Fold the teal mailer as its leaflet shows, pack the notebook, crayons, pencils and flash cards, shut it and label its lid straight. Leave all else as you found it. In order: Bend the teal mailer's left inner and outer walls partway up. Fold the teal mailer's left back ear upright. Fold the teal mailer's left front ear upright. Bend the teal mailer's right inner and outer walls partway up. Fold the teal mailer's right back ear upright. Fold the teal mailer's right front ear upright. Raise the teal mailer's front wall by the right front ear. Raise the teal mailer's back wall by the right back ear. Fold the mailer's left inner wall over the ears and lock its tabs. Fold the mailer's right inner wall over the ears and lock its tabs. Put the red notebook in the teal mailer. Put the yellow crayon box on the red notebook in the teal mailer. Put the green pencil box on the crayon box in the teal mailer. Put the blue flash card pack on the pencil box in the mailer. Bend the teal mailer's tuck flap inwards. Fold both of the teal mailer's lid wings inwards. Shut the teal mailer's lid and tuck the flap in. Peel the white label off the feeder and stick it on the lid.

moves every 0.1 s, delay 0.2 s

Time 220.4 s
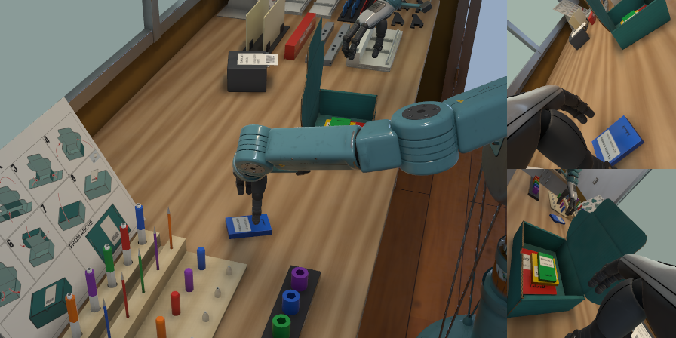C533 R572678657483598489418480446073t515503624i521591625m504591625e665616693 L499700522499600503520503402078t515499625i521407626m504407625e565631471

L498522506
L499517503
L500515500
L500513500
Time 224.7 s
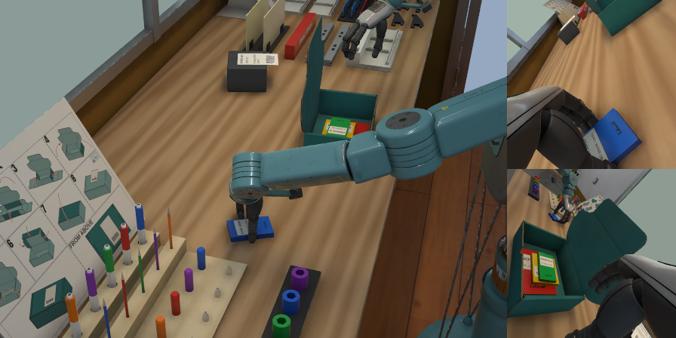C533 R572678657483598489418480446073t515503624i521591625m504591625e665616693 L498715526500600502517502401052t515496624i522430626m504429625e563642484

L501460500
L506461505501498500500
L514467512501494500500
L525478521500490500500e509476473
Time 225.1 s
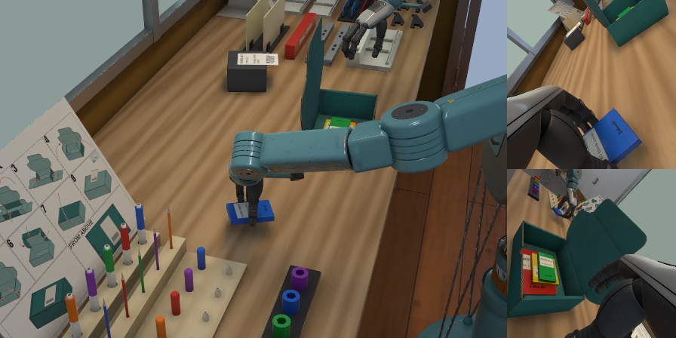C533 R572678657483598489418479446073t515503624i521591625m504591625e665616693 L499702526499600503517503401052t515496624i522430626m504429625e563634478

L535489529500487499500e509475477
L537497530501487499500
L531499525501489499500
L525499521501491499500
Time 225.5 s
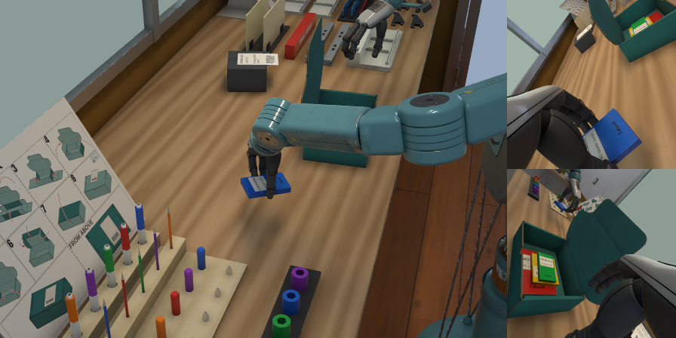C533 R572678656483598489418479446073t515503624i521591625m504591625e665616693 L508692534499600503530503405052t515496624i522430626m504429625e567624467

L523500519501492499500
L523500519501492499500
L522499519500491499500
L522500519500491499500
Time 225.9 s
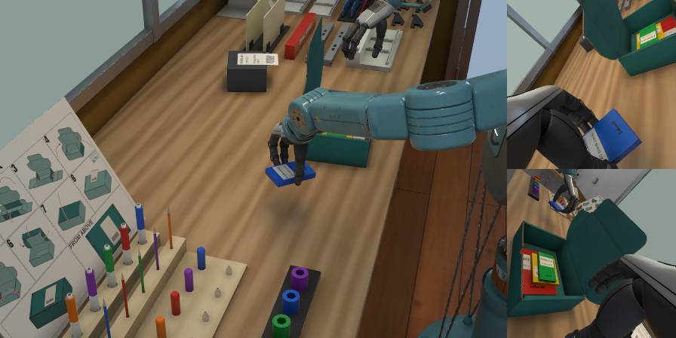C533 R572678657483598489418480446073t515503624i521591625m504591625e665617693 L520692543499600503543504410052t515496624i522430626m504429625e567617465

L523500519500491500500
L529501525500489500500
L535500534500486500500
L533499542501483500500t502487500i499508498
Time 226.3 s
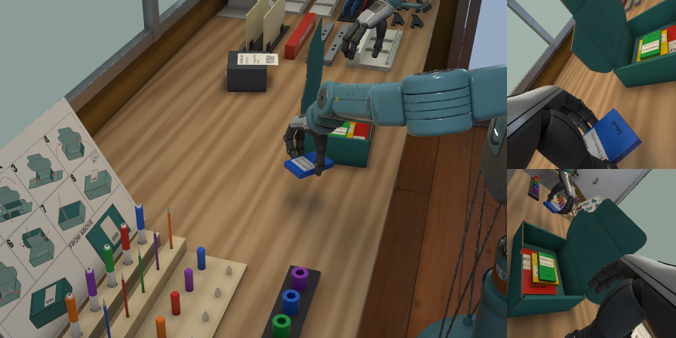C533 R572678657483598489418480446073t515503624i521591625m504591625e665617693 L530692552499600503554503416052t515496624i522430626m504429625e566614468

L527499548501482500500e484515544
L519500544500484500500e485508549
L512500536500488500500
L508500529500491500500
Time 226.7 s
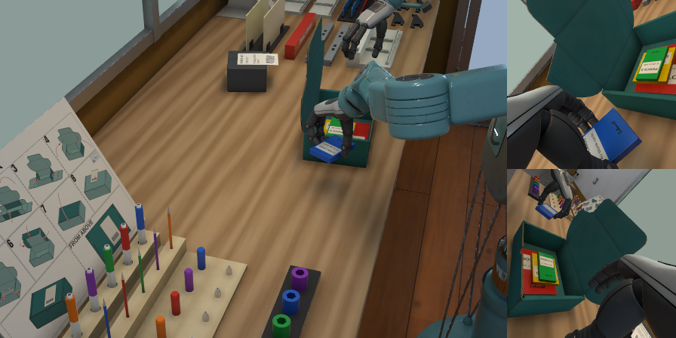C533 R572678657483598489418480446073t515503624i521591625m504591625e665616693 L543692568498600503572504431052t516496624i521429626m504429625e561621480

L507500528500491500500
L507501527500491500500
L507500528500491500500
L507500528500491500500e502503536
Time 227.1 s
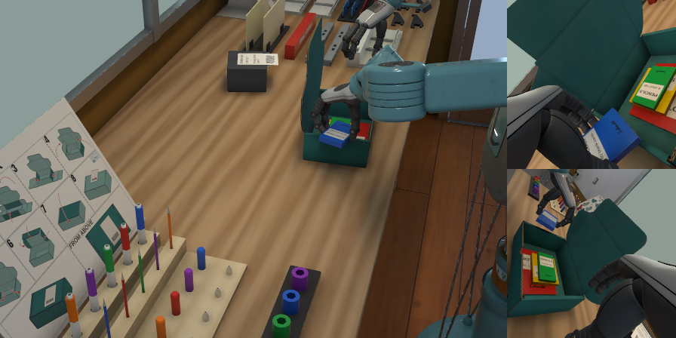C533 R572678656483598489418480446073t515503624i521591625m504591625e665617693 L548692582498600502582503443052t516496624i521429626m504429625e558624497

L507500529500492500500e504502537
L509501536500489500500e508505546
L512501546500485500500e514508557
L512500547500486501500e519510557
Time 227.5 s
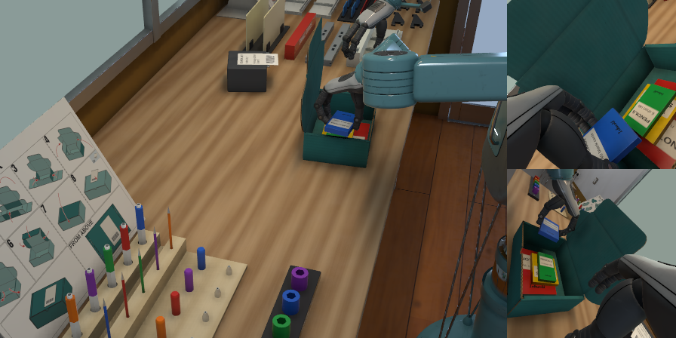C533 R572678657483598489418480446073t515503624i521591625m504591625e665616693 L551692595497600502589503455052t516496624i521429626m504429625e559626513

L511500539500488501500e521516546
L507500523500493500500e515515527
hold
L499500501
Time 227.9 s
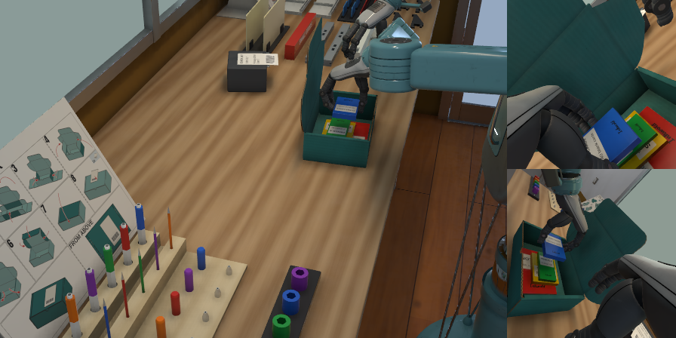C533 R572678657483598489418480446073t515503624i521591625m504591625e665616693 L555692613497600501596503473052t516496624i521429626m504429625e566631535

hold
hold
L499503500
L497507501e502509501
